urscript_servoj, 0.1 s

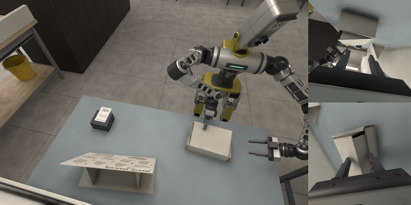R joints 110 22 -131 132 -132 70 36, 391 -102 108, 56 -4 -83, -83 6 -56, 55. L joints 61 48 -66 77 -45 69 -82, 495 135 166, -6 -90 -43, 100 -6 -1, 55. Torso joints 418. Base. Camera 956 -266 1008, -59 -17 -79, -26 97 -1
servoj([1.9164, 0.3902, -2.2837, 2.3061, -2.3075, 1.2183, 0.6322]) # right
rq_move(127) # right
servoj([1.0686, 0.8342, -1.1601, 1.3450, -0.7827, 1.2055, -1.4389]) # left
rq_move(127) # left
set_torso([0.418])
set_base([0.000, 0.000, 0.0000])

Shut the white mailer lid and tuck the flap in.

servoj([1.8931, 0.4500, -2.2228, 2.2506, -2.1557, 1.1597, 0.4702]) # right
rq_move(123) # right
servoj([1.0676, 0.8334, -1.1601, 1.3431, -0.7826, 1.2060, -1.4404]) # left
set_base([0.000, 0.000, -0.0002])
